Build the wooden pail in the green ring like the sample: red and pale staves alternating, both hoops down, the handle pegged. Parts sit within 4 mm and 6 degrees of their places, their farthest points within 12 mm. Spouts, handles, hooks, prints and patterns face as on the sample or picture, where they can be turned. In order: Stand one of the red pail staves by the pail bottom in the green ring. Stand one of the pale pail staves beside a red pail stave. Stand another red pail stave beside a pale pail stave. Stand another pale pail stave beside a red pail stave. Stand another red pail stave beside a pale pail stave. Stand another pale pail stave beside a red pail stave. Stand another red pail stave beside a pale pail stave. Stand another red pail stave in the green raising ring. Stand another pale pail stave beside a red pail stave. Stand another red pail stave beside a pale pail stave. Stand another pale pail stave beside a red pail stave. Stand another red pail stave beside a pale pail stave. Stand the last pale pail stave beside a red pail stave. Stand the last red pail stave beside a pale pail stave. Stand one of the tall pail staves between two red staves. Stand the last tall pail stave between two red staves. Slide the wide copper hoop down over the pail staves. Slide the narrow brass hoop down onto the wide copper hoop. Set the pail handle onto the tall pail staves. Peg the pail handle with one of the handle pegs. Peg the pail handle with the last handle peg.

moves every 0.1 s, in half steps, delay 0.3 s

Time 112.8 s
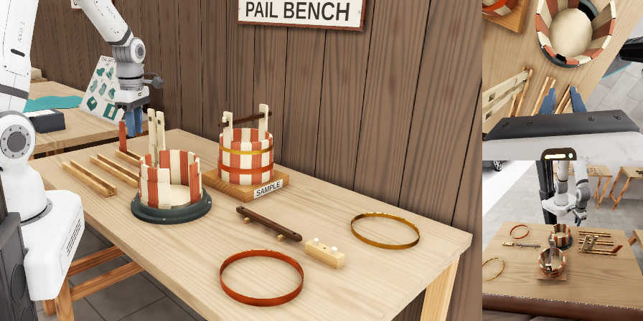C521 R424590547500600499469499405028e398470483

R425512614501522502500
R434512617501524502500
R450516623502522499500
R466520629502522499500
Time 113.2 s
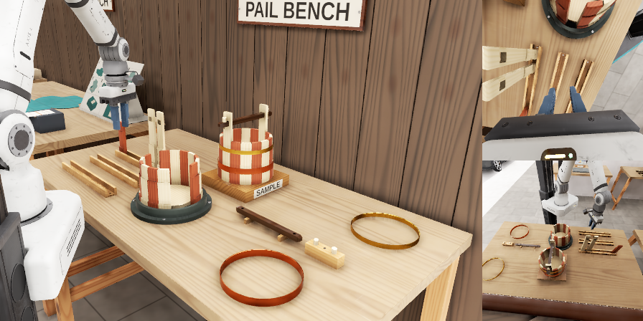C521 R407592570500600499454499411028e393476498

R479520633501522502500
R488520632501522502500
R490520628503520501500
R490518610503516501500
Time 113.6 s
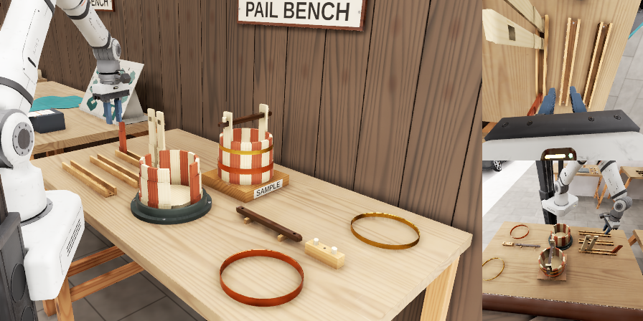C521 R396595595500600499440500420028e389488516

R494514581503512501500
R499508549502508499500
hold
R501500504
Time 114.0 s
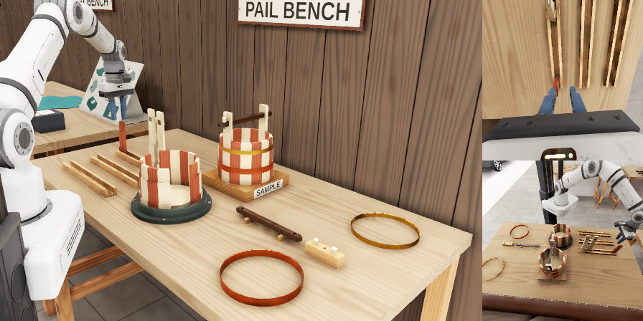C521 R393598621500600499430499429028e388509533

R503500501501500502500
hold
hold
R500512500
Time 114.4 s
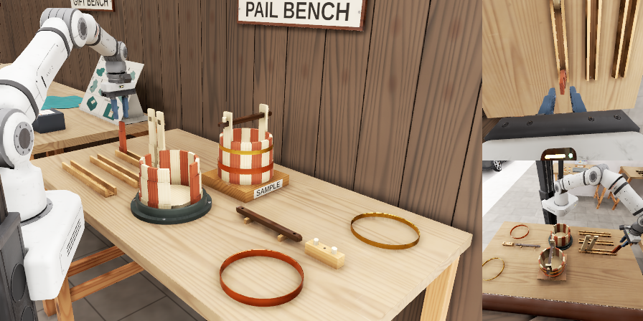C521 R392600627500600500427500431028e388516537

R498526501
R498540501
R498544501
R498540501
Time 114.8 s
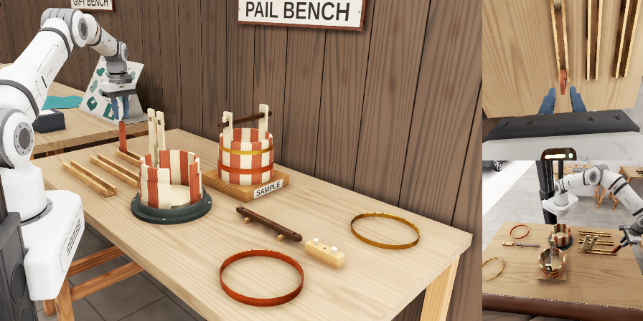C521 R393600627499600500427500431028e389517537

R499532503500500500472
R500516500
R500506500
hold
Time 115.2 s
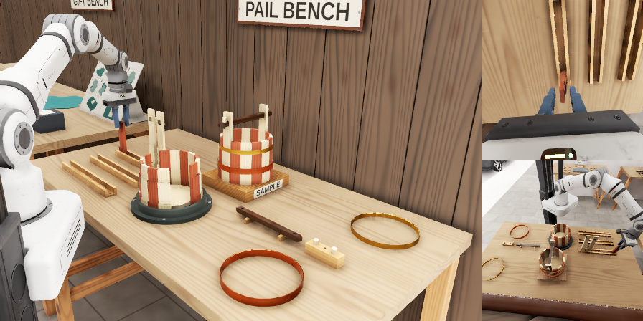C521 R392609627499600500427500432028e388521539

hold
hold
R500496500
R500478500
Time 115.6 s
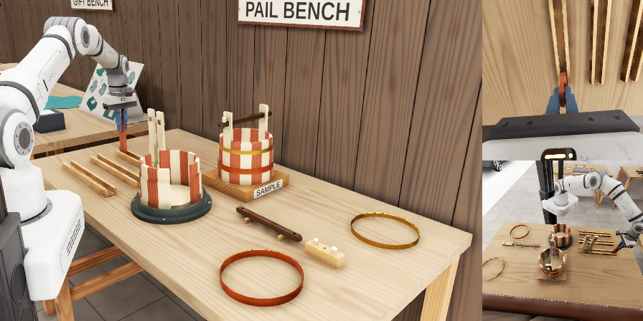C521 R392611628500600500427500432009e388522540

R502454499
R501422497
R502402496
R507396488500496500500
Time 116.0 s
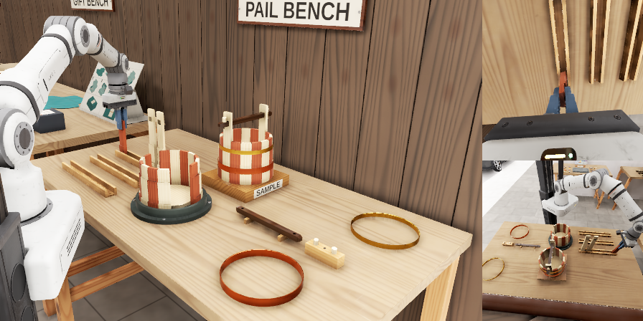C521 R392608628500600500427500432009e388521540

R517408472499492498500
R533434442499484498500
R548458414500476500500
R558472396498472501500
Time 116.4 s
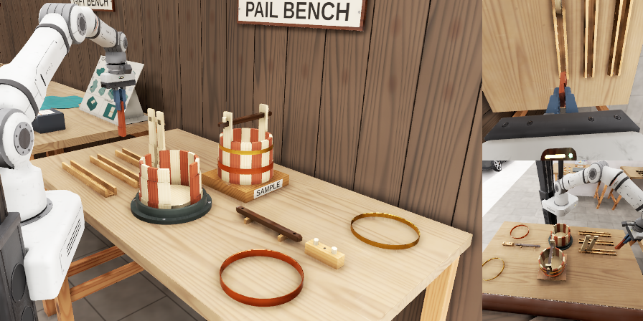C521 R393589626500600500429500430009e389513536

R563476390498470501500
R563478390497468499500
R563478390499468498500
R561478391500470500500
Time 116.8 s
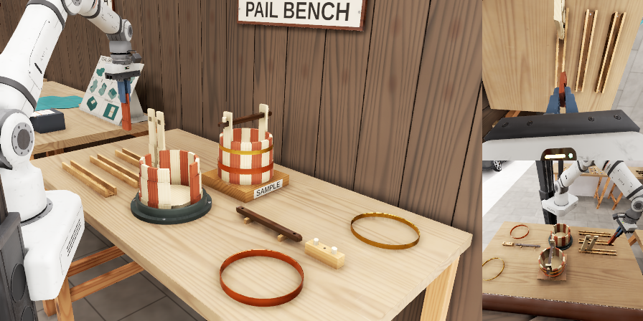C521 R403581608500600500441500419009e392495522

R562478388500470500500
R563478390497470499500
R563478390497470499500
R563480390497470499500
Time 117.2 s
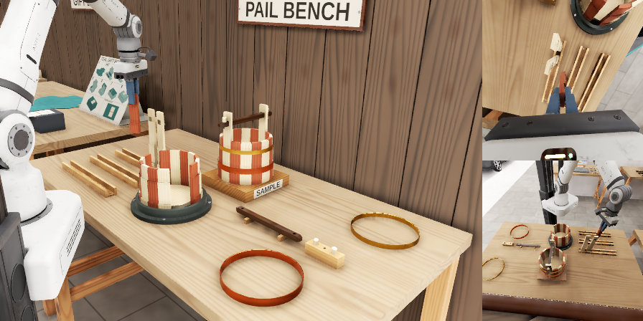C521 R417576585499600501461500408009e396481505

R563480390499468498500
R563478390499468498500
R563478390500470500500
R563478390498470501500
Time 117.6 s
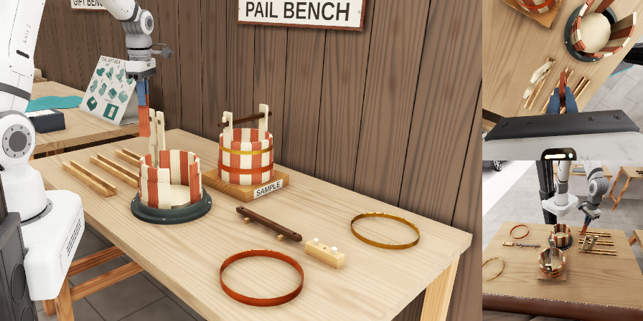C521 R428573565499600500479500402009e399472488

R563478390497470499500
R564478391497468499500
R564478391499470498500
R561480394499470498500
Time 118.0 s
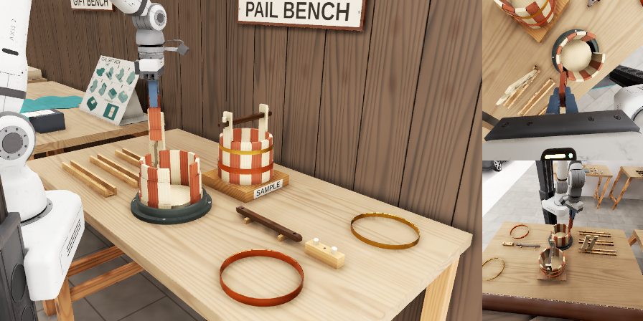C521 R443568539499600500504500400009e398466472

R557488401497472499500
R545514424497478499500
R532544452497486499500
R518582476
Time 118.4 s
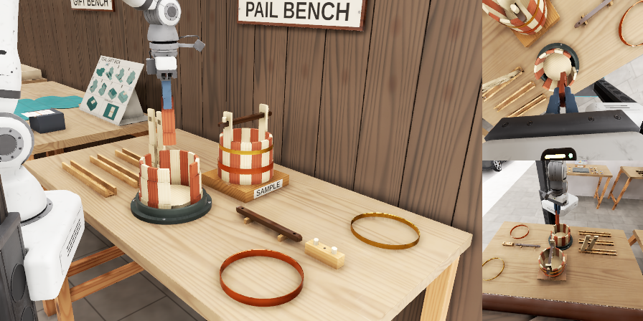C521 R454564520500600501523501403009e395464460

R507610493500498500500
R503622501
R501614502
R498588501
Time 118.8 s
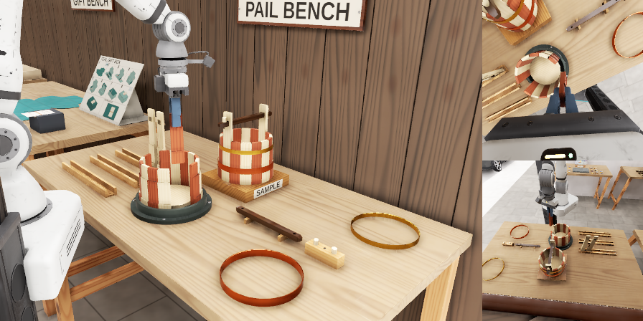C521 R461576508500600499534500406009e399464460

R498558501
R500528500
hold
hold
